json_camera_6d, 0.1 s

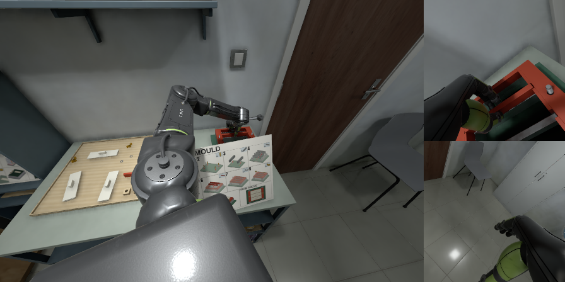R 438 370 -68, 0 73 68, 91 -29 30, 96, tips 15 -12 123, 21 106 124, 4 106 125, -13 107 122, -28 104 102. L 139 -46 860, 0 72 70, 12 69 -71, 5, tips 15 -36 125, 24 -56 126, 6 -57 125, -10 -43 56, -22 -42 51. Base. Head 66 43. Camera 1434, 0 -73 -68
{"right": {"position": [0.438, 0.370, -0.068], "rotation": [-0.416, -0.622, 0.664, 0.909, -0.287, 0.301], "gripper": 0.096, "thumb": [0.015, -0.012, 0.123], "index": [0.021, 0.106, 0.124], "middle": [0.004, 0.106, 0.125], "ring": [-0.013, 0.107, 0.122], "little": [-0.028, 0.104, 0.102]}, "left": {"position": [0.139, -0.046, 0.860], "rotation": [0.993, -0.083, 0.087, 0.120, 0.694, -0.710], "gripper": 0.005, "thumb": [0.015, -0.036, 0.125], "index": [0.024, -0.056, 0.126], "middle": [0.006, -0.057, 0.125], "ring": [-0.010, -0.043, 0.056], "little": [-0.022, -0.042, 0.051]}, "base": [0.000, 0.000, 0.000], "head": [1.150, 0.752]}

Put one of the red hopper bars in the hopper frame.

{"right": {"position": [0.438, 0.369, -0.068], "rotation": [-0.416, -0.621, 0.664, 0.909, -0.287, 0.301], "gripper": 0.096, "thumb": [0.015, -0.012, 0.123], "index": [0.021, 0.106, 0.124], "middle": [0.004, 0.106, 0.125], "ring": [-0.013, 0.107, 0.122], "little": [-0.028, 0.104, 0.102]}, "left": {"position": [0.140, -0.044, 0.862], "rotation": [0.993, -0.083, 0.084, 0.119, 0.694, -0.710], "gripper": 0.000, "thumb": [0.015, -0.052, 0.119], "index": [0.022, -0.047, 0.122], "middle": [0.006, -0.051, 0.123], "ring": [-0.010, -0.043, 0.056], "little": [-0.022, -0.042, 0.051]}, "base": [0.000, 0.000, 0.000], "head": [1.150, 0.752]}
